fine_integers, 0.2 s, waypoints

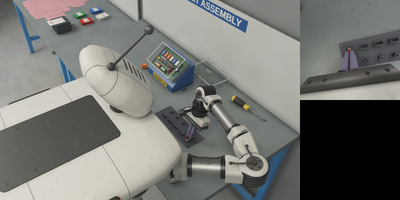R 537 94 36, -26 0 -97, 0 100 0, 3. Base. Camera -74 -536 1044, 39 62 -68, 84 -55 -1
53662,9394,3611,-42,-28788,49,319,0,0,0

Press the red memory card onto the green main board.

53662,9394,4111,-41,-28786,44,0,-11,-4,0
